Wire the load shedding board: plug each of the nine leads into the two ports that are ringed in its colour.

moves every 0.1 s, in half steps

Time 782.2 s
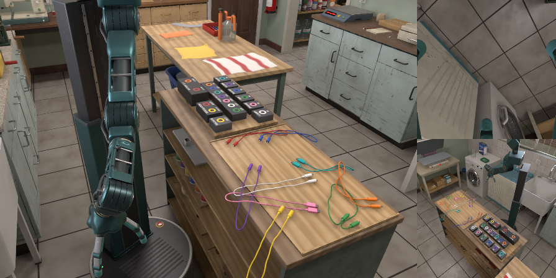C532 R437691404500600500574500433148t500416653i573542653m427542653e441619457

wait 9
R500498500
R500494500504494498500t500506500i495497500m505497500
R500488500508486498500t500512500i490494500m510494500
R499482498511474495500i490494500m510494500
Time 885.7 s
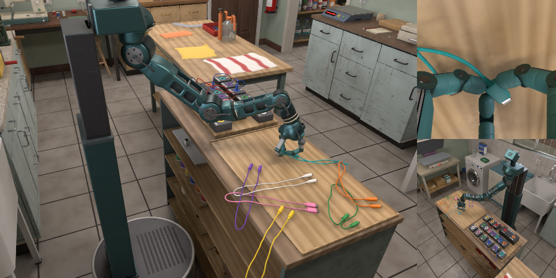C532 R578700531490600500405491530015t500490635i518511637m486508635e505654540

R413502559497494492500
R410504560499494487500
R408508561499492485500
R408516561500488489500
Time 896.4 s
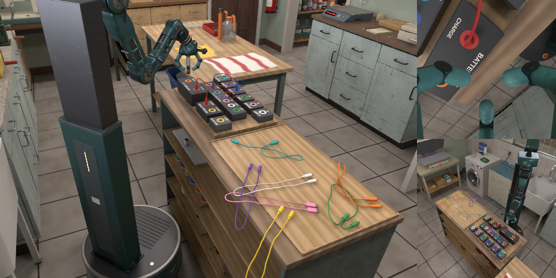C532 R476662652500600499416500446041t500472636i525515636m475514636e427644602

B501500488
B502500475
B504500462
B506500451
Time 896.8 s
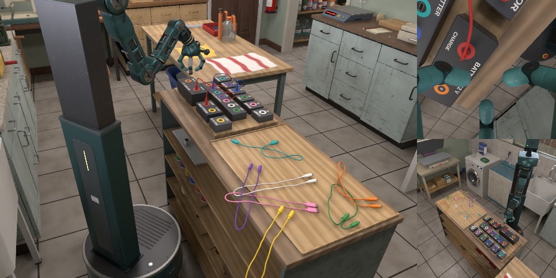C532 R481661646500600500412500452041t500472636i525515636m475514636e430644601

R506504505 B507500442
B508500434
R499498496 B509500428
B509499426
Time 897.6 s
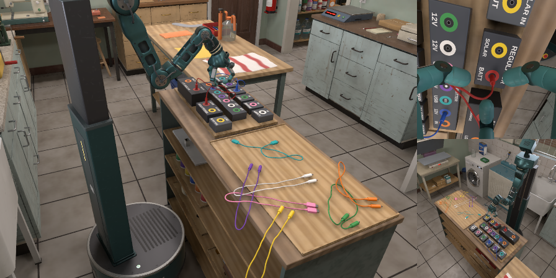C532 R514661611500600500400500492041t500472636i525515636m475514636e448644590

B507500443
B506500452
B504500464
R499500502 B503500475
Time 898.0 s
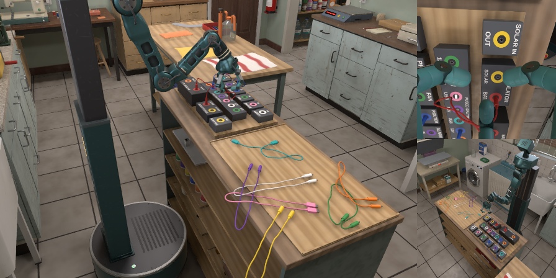C532 R522661595500600500400500507041t500472636i525515636m475514636e453644585

B501500489
R499500504
hold
hold
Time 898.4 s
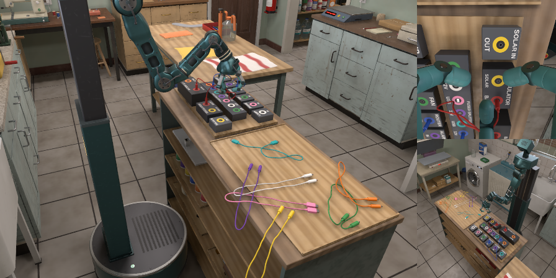C532 R522661594500600500400500509041t500472636i525515636m475514636e453644584

hold
hold
R508476497503506493500t500503500i497498500m503498500
R519456490504514489500t500504500i496498500m504498500
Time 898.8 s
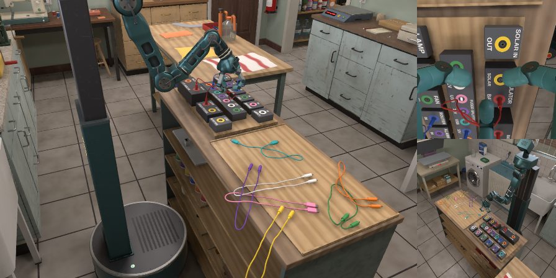C532 R524658593504600501401504512038t500473636i524514636m477514636e454643584

R539470479507528498500t500504500m504498500
R559496472509540510500t500503500i496498500m503498500
R562510464509546516500t500499500i499499500m501499500
R554516461507548520500t500501499i496498498m504498498
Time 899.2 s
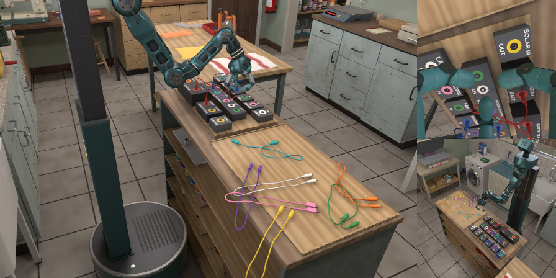C532 R535657587497600507409494541031t500476636i521512636m480512636e466638584

R546518456504548523500t500499500i500500501m501500500
R537518455501546524500t500501500i498499499m503498499
R530518452498546527500t500501501i500500501m499500501
R526518450495544528500t500501500i498499500m501499500
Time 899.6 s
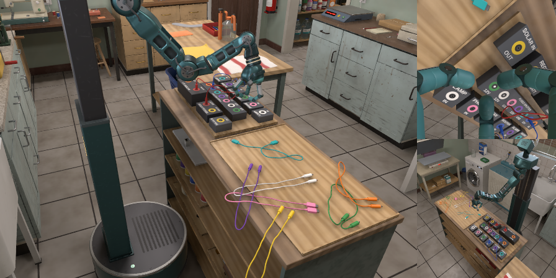C532 R542661577480597512432477570028t500476636i519511636m482511636e480629581

R524520449496546526500t500503499i496498498m504498498
R519520452495548524500t500501500i500500501m499501500
R512520449493550519500i501501501m498501501
R505522448492550514500
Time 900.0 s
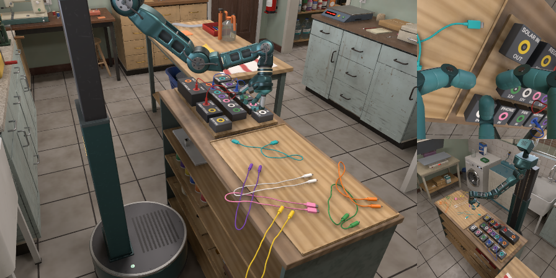C532 R546665566469593518467472590027t500478636i518511636m482511636e491618575

R490524449491548518500
R476524452489542522500
R469524464490532520500
R472522478492522516500
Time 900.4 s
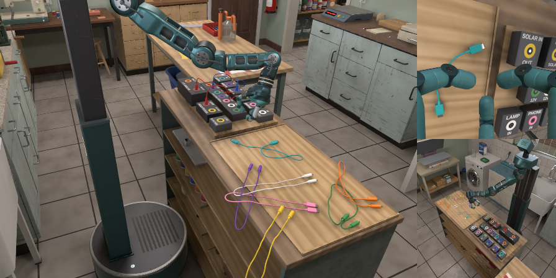C532 R541670557463590522496475597028t500478636i519511637m481511636e497611570

R482512491494512509500
hold
hold
hold
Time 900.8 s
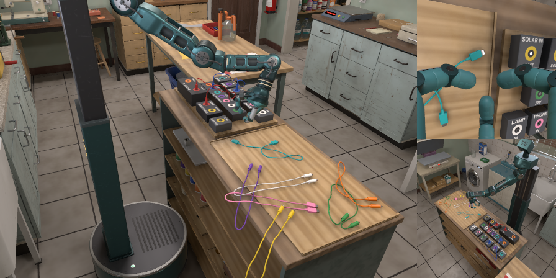C532 R539671556461589522502477597028t500478636i519511637m481511636e497610569

R500502500
R500510500e503504499
R500524500e503518499
R500538500e503530499
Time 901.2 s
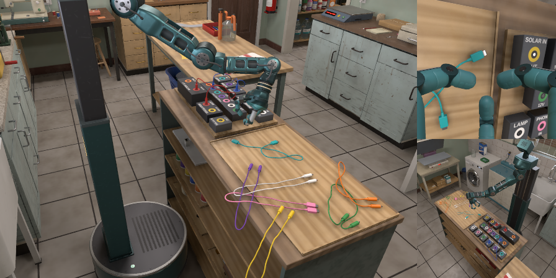C532 R539675556460589522502477597028t500478636i519511637m481511636e497612569

R500546500e504532500
R500540500e503532499
R500530500500500500500e502532501
R500528500e502534501
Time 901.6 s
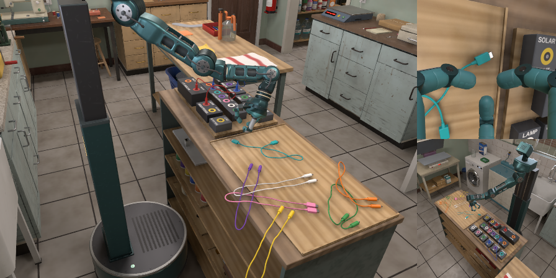C532 R539684556460589522502477597028t500478636i519511637m481511636e497619569

R500532500e502536501
R500534500e502536501
R500536500e502536501
R500536500e502536501
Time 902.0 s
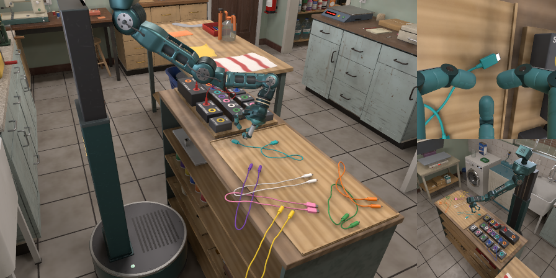C532 R539692556460589522502477597028t500478636i519511637m481511636e497627569

R500536500e502536501
R500528500e500538500
R500514500e500532500
hold
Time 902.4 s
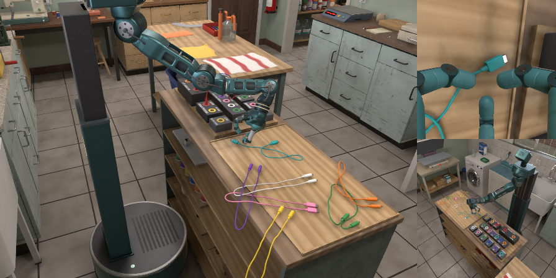C532 R539696556460589522502477597028t500478636i519511637m481511636e497634569

hold
hold
hold
R483524510500512500500
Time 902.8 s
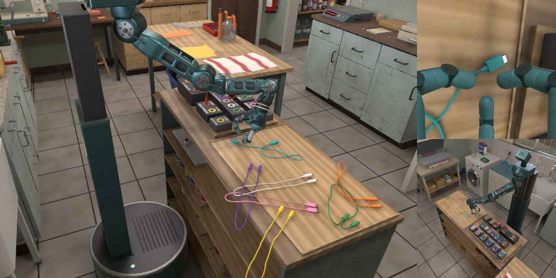C532 R539697556461589522503477597028t500478636i519511637m481511636e497634569

R467548519500522500500
R473548515499518502500
R489534506
R499524502
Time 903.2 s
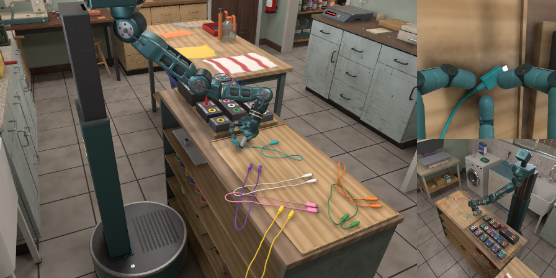C532 R534706559462589526513478597028t500478636i519511637m481511636e494639569

R500518500
hold
hold
hold
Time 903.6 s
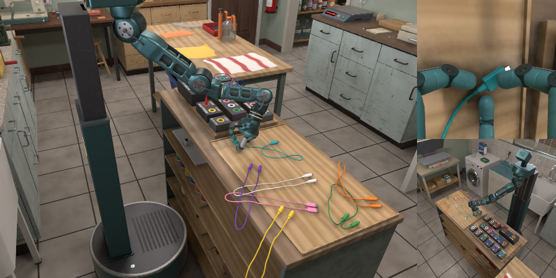C532 R534707559463589526513478597027t500478635i519511637m482511635e494639569

R500504500t500502501i497499500m501499501
Rt500504501i496497500m503498501
hold
Rt500504501i495497500m503498501
Rt500503501i495497500m503498501
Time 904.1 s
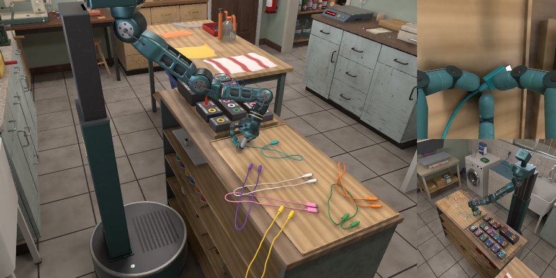C532 R535707559463589526513478597018t500483636i515509637m485509636e494639569

Rt500503501m504498501
Rt500499500i499500499m500500501
Rt500502498i496498497m503498497
Rt500505496i492496495m506496495
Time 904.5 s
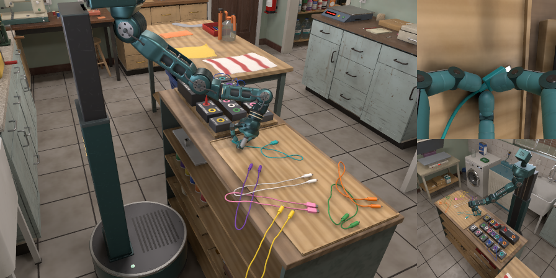C532 R534707559463589526513478597013t500484636i512507636m487507636e494639569

Rt500507496i491495494m508495494
Ri493496496m507496496
Rm506497497
R498500499t500504498i498499500m505497498
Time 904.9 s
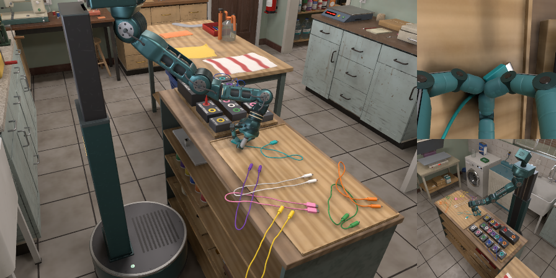C532 R534707559463589526513478597003t500488635i505503632m491505634e494639569

R498496499t500503499i499499501m503498499
R498492499
R500488500t500502499i500500501m502499499
R500486500i500500501m502499499
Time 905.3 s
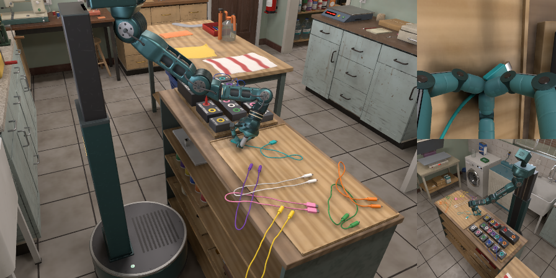C532 R534706559462589526513478597002t500488635i505503633m490505635e494639569

R500480500t500503498i499499500m504498498
R499474502t500503499
R500466500t500502499i500500501m503498499
R500466500t500503499i499499500m504498498
